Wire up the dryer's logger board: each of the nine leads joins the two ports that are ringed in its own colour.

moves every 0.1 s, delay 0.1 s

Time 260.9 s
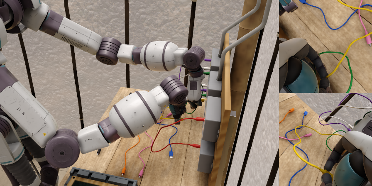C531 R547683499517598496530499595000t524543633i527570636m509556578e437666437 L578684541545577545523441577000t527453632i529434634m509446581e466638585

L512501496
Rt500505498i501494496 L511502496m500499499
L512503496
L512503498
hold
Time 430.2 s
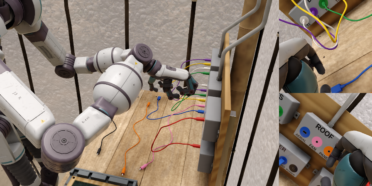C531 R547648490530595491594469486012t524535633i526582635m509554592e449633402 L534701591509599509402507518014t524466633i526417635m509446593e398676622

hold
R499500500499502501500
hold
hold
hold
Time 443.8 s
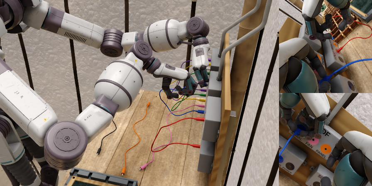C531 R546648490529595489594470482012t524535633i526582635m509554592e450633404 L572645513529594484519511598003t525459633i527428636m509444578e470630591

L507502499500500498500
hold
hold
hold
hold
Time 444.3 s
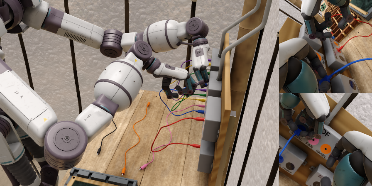C531 R546648490529595489594470482012t524535633i526582635m509554592e450633404 L573646513531594484520510598003t525459633i527428636m509444578e470630591

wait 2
Lt501476487
L503501500t500488495i502512494
L501500500t500501500i500501500
L501500500500500501500i500499500
L500501500t500501500
L498502501t500501500i500499500
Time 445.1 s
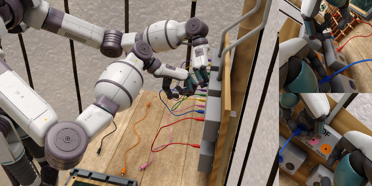C531 R547648490529595489594470482012t524535633i526582635m509554592e450633404 L573646513531594484520510597005t525461634i527427636m509444578e469630592

L494503503t500502500i500498500
L491504504t500506500i499494500m500500502
L489505504t500505500i499492499m500501507
L492504503t499502500i499494499m500502509
Lt499498500i500498499m500502509
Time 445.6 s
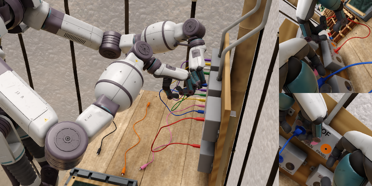C531 R547648490529595489594470482012t524535633i526582635m509554592e450633404 L569648515531594484519510598013t525466634i526419636m509446585e467634595

L500499500i500501500m500500507
Lm500499505
Li500501500
Lt500497500i501503500m500500502
Lt500496500i501505500
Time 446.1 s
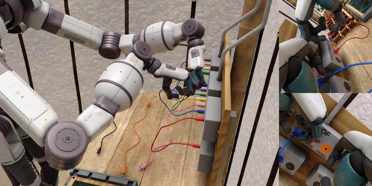C531 R547648490529595489594470482012t524535633i526582635m509554592e450633404 L569647515531594484519510598010t524463634i526420636m509445592e467634595

Li501505500
Lt500497500i500505500
Li500505500
Lt500497500i501505500
Lt500496500i501505500
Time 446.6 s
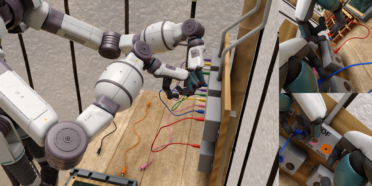C531 R547648490529595489594470482012t524535633i526582635m509554592e450633404 L569647515531594484520510598001t524459634i527428636m509446593e467634595

Lt500496500i501505500
Lt500500499i500503499
Lt500495497i500505497m500500498
Lt500491496i501508496m500501496
hold
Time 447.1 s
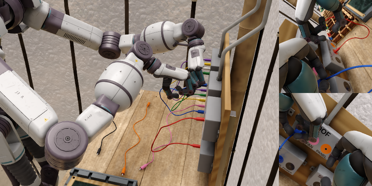C531 R547648490529595489594470482012t524535633i526582635m509554592e450633404 L569647515531594484519510598000t524455633i528434635m509446591e467634595

Lt501493497m500500496
Lt501493497m500500496
Lt501492497i502507497m500500496
Lm500500496
hold
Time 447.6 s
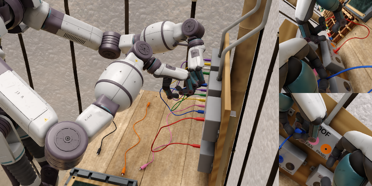C531 R547648490529595489594470482012t524535633i526582635m509554592e450633404 L569647515531594484519510598000t525454633i529434635m509446585e467634595

Lt501491496i501508496m500500496
L502501499t501489495i501510494m500500496
L507501498t501488494i501512493
L510501497t501486493i501513492m500499498
L513501496t500487493i501512493m500498499
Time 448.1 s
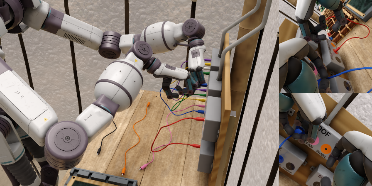C531 R546648490529595489594470482012t524535633i526582635m509554592e450633404 L569648515530594484520511597000t525454633i528435635m509446580e467633594

L516500497t500490495i502509495m500499500
L518499497t499492497i501507497m500500502
L517502497t499494498i501505498m500501504
L516504497m500500504
L517505498
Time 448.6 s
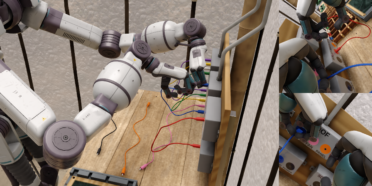C531 R545647490529595489593469482012t524535633i526582635m509554592e450633404 L570647514531594484520510597000t526455632i528435634m509445583e468632592

L517506499t499492498i501506498m500500502
L517505500
L517505499t499491497i501507497
L516504498
Lt498490496i500508496m500500499
hold
